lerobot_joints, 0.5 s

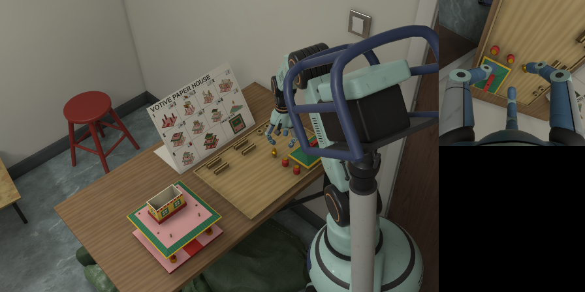R joints 55 29 108 9 40 -32, 263 -392 167, 0 1 -100, 86 -50 0, 56, tips 0 -36 146, 31 18 147, -31 18 147. Torso joints 298. Base. Camera -25 842 1376, 29 -66 -69, -94 -32 -10
{"j1.pos": 55.4, "j2.pos": 29.0, "j3.pos": 107.8, "j4.pos": 8.8, "j5.pos": 40.2, "j6.pos": -31.8, "grip.pos": 39, "thumb_x.pos": 0.0, "thumb_y.pos": -36.5, "thumb_z.pos": 146.4, "index_x.pos": 30.6, "index_y.pos": 18.1, "index_z.pos": 146.6, "middle_x.pos": -31.0, "middle_y.pos": 17.8, "middle_z.pos": 146.7, "t1.pos": 297.9, "forward.pos": 0.0, "left.pos": 0.0, "turn_left.pos": 0.0}

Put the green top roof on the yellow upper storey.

{"j1.pos": 66.8, "j2.pos": 39.6, "j3.pos": 97.8, "j4.pos": 9.2, "j5.pos": 40.6, "j6.pos": -43.7, "grip.pos": 39, "thumb_x.pos": 0.0, "thumb_y.pos": -37.0, "thumb_z.pos": 146.1, "index_x.pos": 30.9, "index_y.pos": 18.2, "index_z.pos": 146.6, "middle_x.pos": -30.8, "middle_y.pos": 17.5, "middle_z.pos": 146.9, "t1.pos": 297.9, "forward.pos": 0.0, "left.pos": 0.1, "turn_left.pos": 0.0}
